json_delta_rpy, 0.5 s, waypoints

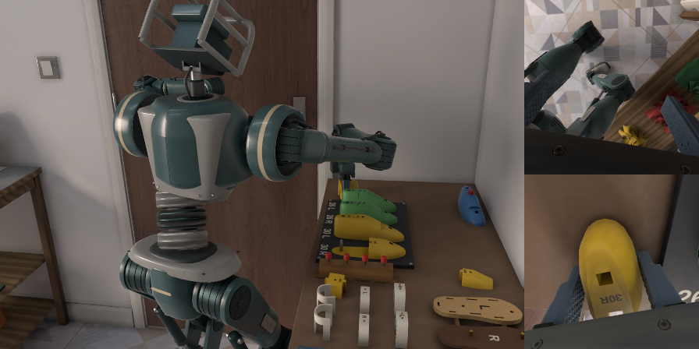R 546 -176 18, 0 0 -100, -82 -58 0, 52. L 250 120 202, 0 -1 -100, 70 -71 1, 110. Base. Camera -965 -794 716, 79 49 -36, 51 -86 -4

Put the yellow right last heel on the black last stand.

{"right": {"position": {"x": -9.3, "y": -6.6, "z": 116.3}, "rotation": {"roll": 0.1, "pitch": -0.2, "yaw": -11.3}, "grip": 0.35}, "left": {"position": {"x": -0.1, "y": 0.1, "z": 0.1}}, "base": {"forward": 0.1, "left": 0.1, "turn_left": 0.0}}
